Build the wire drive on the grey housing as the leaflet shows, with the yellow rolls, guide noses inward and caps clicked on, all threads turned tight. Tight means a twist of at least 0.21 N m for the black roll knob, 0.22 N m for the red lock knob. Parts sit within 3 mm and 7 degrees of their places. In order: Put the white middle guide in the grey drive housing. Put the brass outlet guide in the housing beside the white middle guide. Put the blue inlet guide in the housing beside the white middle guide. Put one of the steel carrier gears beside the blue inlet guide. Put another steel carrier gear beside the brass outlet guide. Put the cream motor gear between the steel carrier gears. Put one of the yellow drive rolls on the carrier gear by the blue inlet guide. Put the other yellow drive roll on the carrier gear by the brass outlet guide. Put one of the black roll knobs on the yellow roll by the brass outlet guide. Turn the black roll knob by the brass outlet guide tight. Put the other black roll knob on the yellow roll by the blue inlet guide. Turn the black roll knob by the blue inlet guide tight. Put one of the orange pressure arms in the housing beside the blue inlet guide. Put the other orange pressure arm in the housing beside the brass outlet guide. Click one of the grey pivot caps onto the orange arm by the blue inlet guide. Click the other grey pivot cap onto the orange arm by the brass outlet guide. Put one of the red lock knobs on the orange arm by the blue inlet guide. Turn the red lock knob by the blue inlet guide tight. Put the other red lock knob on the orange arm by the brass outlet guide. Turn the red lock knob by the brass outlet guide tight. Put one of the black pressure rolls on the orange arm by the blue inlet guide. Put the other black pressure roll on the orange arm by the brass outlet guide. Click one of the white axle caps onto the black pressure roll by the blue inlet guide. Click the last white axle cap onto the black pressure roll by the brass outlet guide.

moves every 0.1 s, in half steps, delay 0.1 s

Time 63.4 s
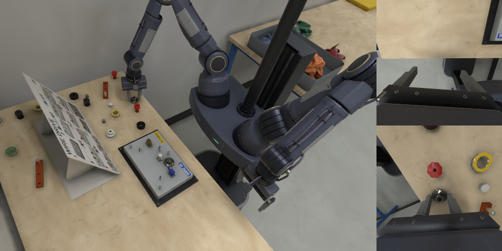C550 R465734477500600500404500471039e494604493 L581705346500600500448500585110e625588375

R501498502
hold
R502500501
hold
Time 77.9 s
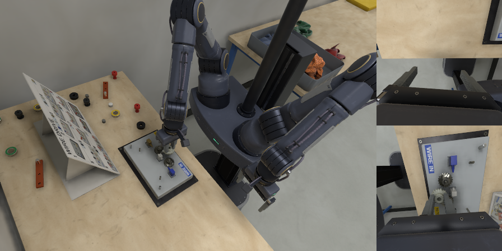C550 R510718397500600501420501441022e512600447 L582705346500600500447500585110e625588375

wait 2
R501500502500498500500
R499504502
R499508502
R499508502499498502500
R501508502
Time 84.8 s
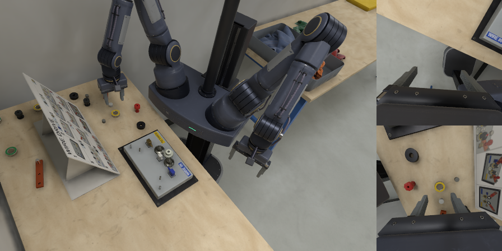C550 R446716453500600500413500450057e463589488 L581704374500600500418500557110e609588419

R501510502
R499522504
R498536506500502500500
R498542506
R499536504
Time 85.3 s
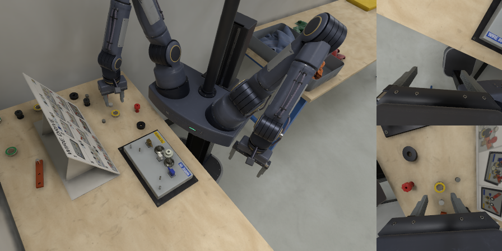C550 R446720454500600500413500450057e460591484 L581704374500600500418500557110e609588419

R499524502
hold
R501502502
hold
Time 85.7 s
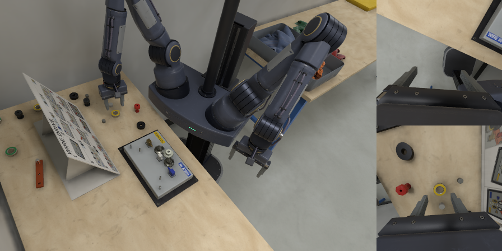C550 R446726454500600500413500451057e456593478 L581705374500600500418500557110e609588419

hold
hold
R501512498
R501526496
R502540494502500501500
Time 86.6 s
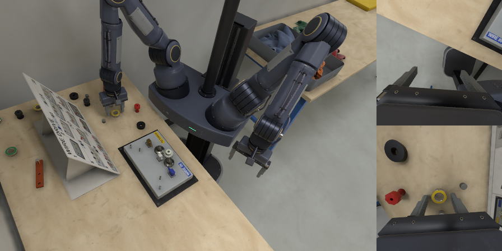C550 R446735452500600501413500451057e451599465 L581705374500600500418500557110e609588419

hold
hold
R501500502500500500469
hold
hold
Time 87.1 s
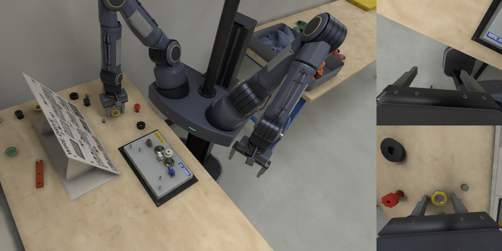C550 R446737452500600501413500451057e450601463 L581705374500600500418500557110e609588419

hold
hold
hold
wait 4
R500482500
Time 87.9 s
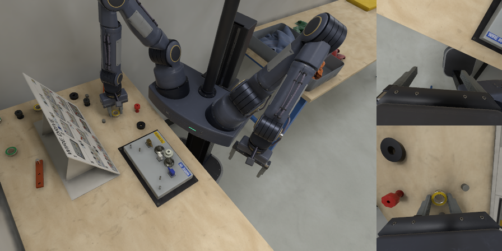C550 R446737452500600501413500451039e450601463 L581705374500600500418500557110e609588419

R502462499
R519438484
R538428466500498500500
R564438438500496500500
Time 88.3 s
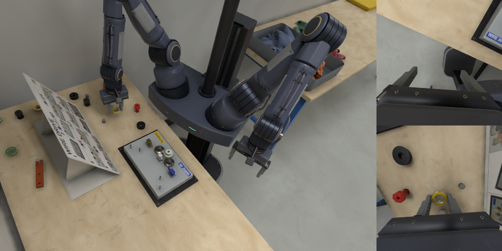C550 R448728450500600501413500451039e454596470 L581704374500600500418500557110e609588419

R584458416500496500500
R595470405500494500500
R596472403498494499500
R597474405499496498500
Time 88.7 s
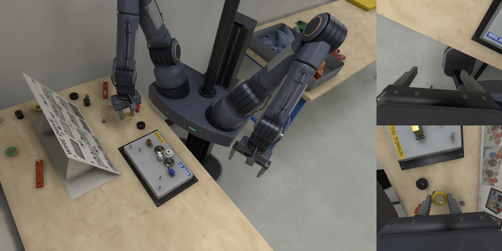C550 R465719433499600501415500448039e465591468 L581705374500600500418500557110e609588419

R597474405499496498500
R598474403499494498500
R595474405498494499500
R598474403498496499500
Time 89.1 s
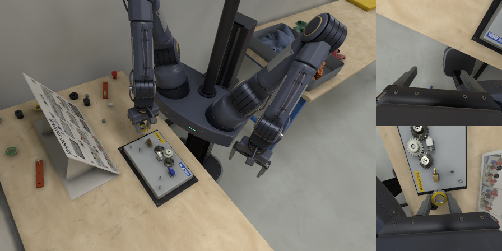C550 R484714413500600500417500445039e474591458 L581705374500600500418500557110e609588419

R595474407498496499500
R589480412499494498500
R577492425
R556518444500496500500
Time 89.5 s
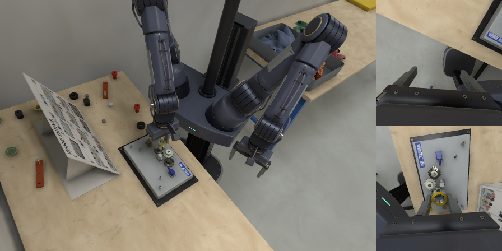C550 R503710394500600500419500442039e483594446 L581705374500600500418500557110e609588419

R536540466
R514544485
R503530497
R499514502
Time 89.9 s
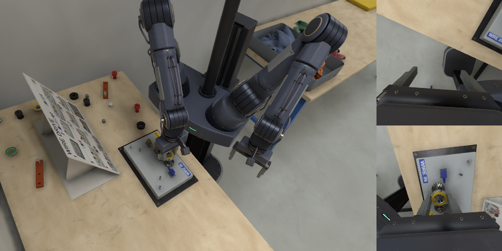C550 R510717387500600501420500441039e489600436 L581705374500600500418500557110e609588419

R499504504
hold
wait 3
R497498503
hold
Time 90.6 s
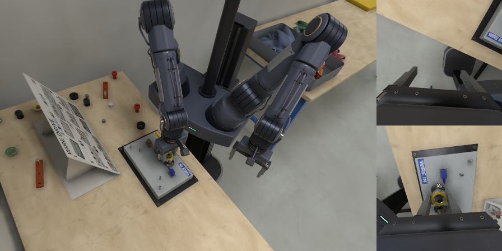C550 R509718387500600500419500441039e489601435 L581705374500600500418500557110e609588419

hold
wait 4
R501500502
R504504501
R504506501
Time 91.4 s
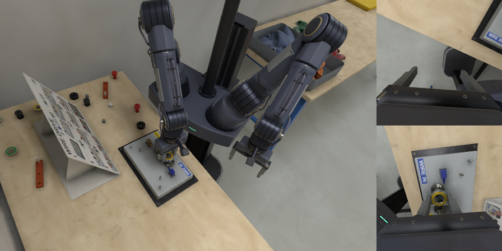C550 R509718387500600500419500441039e489601435 L581705374500600500418500557110e609588419

R504506501
R506508502
R506510502
R504510501
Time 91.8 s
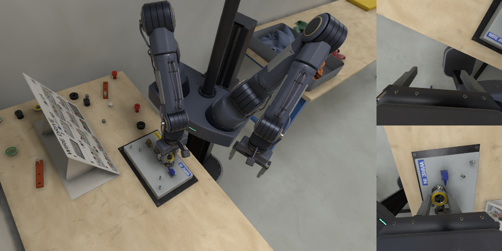C550 R511720387500600500419500441039e490602433 L581705374500600500418500557110e609588419

R501508502
R499508504
R499510504
R499510502
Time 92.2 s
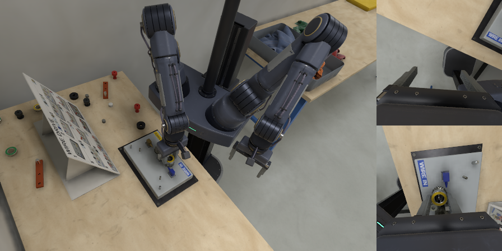C550 R511722387500600500419500441039e491603432 L581705374500600500418500557110e609588419

R499510502
R499508502
R499508504
R499506504
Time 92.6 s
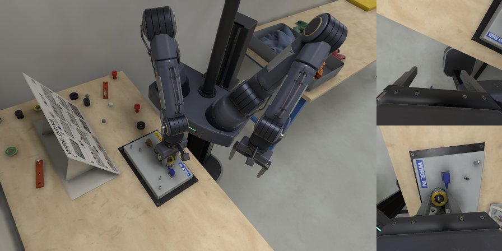C550 R511725387500600500419500441039e491604430 L581705374500600500418500557110e609588419

hold
hold
R499498502
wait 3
R499498504500500500510
R499498504500500500509
hold
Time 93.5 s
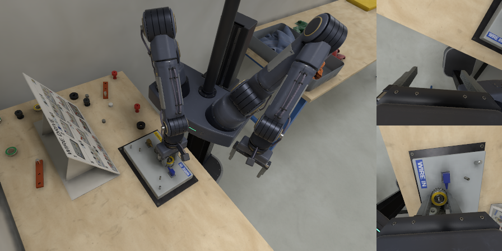C550 R511725387500600500419500441039e491604430 L581705374500600500418500557110e609588419

hold
hold
R499490502
R501474502498500499500
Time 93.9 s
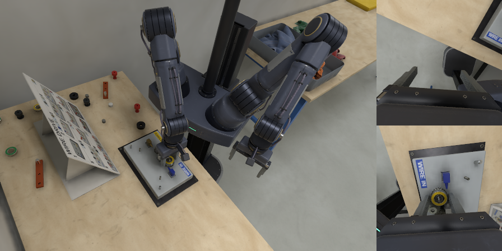C550 R511725387500600501419500441048e491604430 L581705374500600500418500557110e609588419

R499454504
R496436507498502499510
R478436519500504500500
R460448533500506500500
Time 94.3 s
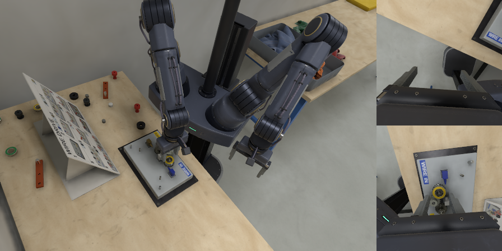C550 R510715387500600499419500441050e489600435 L581705374500600500418500557110e609588419

R440470546499508498500
R432488555499512498500
R424500561499512498500
R424502561498512499500
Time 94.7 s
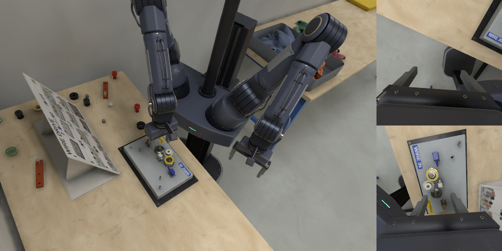C550 R498710397501600499415500447058e482594447 L581705374500600500418500557110e609588419

R427502559496512499500
R429502560496512499500
R427502559498512499500
R427502559498512499500
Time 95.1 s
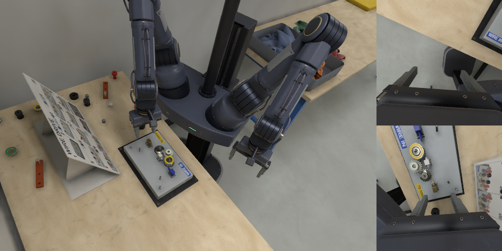C550 R483711409502600496411500454058e474591458 L581705374500600500418500557110e609588419

R425502559498512499500
R427502559498512499500
R429502558498512499500
R429502558498512499500
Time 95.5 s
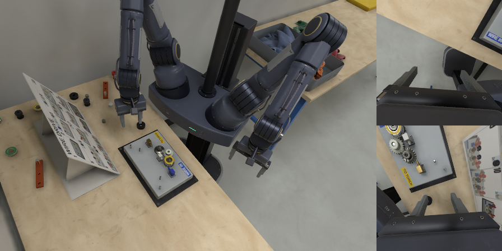C550 R468711421503600494408500462058e468589469 L581705374500600500418500557110e609588419

R427502559498512499500
R425502559498512499500
R427502557496512499500
R427500557496512499500
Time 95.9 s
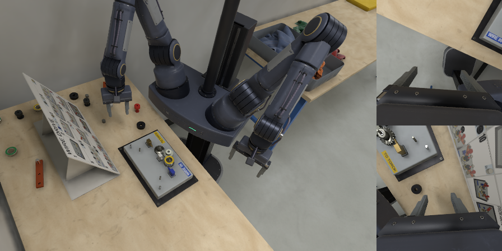C550 R453712432503600492405500470058e464589479 L581705374500600500418500557110e609588419

R427500559498512501500
R429502558498512501500
R427502557498512499500
R427502557498512499500
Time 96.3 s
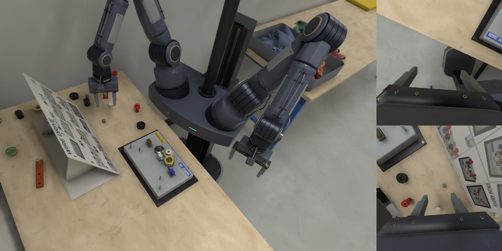C550 R438712444502599489402500478058e462590487 L581705374500600500418500557110e609588419

R425502559498512499500
R427502557498512501500
R428502556498512501500
R430502556498512501500
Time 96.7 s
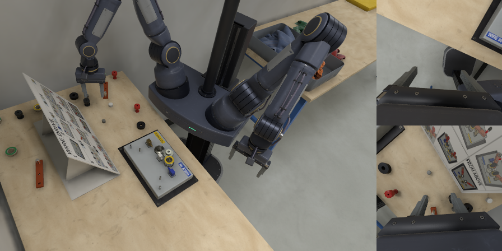C550 R423713456502599487401500487058e459591491 L581704374500600500418500557110e609588419

R424502555498512499500
R419502547498510499500
R414502536498510501500
R414502521498508501500
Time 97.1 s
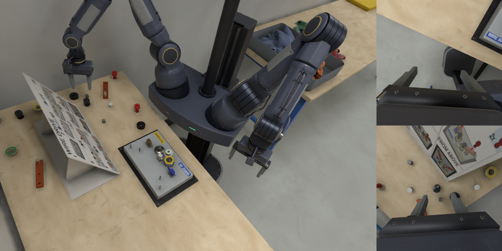C550 R406713467501599485400500494058e454594492 L581704374500600500418500557110e609588419

R410502503498508499500
R410504487498506499500
R414504473
R419502462499502502500e456540462
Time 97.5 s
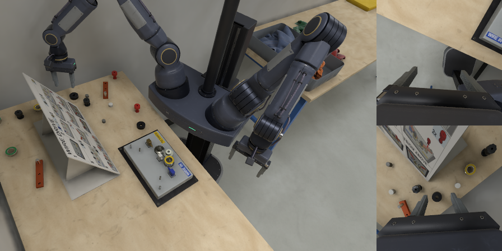C550 R388714467501599484400501499058e444601489 L581704374500600500418500557110e609588419

R421500453
R423500447
R428508450
R434516454
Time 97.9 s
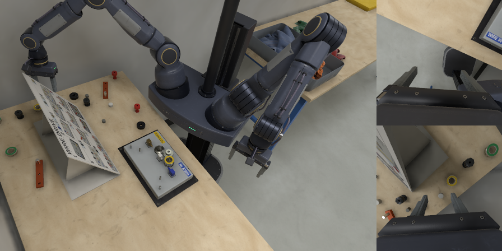C550 R371715457501599484400501500058e434610481 L581704374500600500418500557110e609588419

R449532466
R468546479
R486546492
R496534499
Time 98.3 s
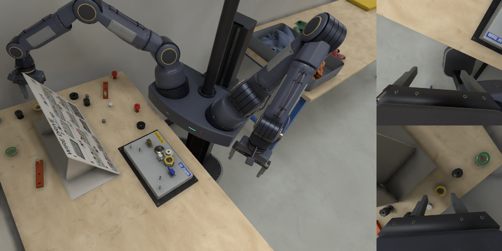C550 R362723450501599484400501500058e426622475 L581704374500600500418500557110e609588419

R500516500
hold
hold
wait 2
R504498501
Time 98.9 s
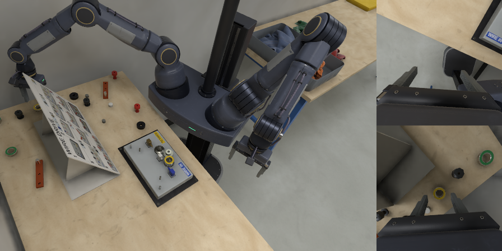C550 R361726450500599484400500500058e425625475 L581704374500600500418500557110e609588419

R504498499
R504498499
hold
hold
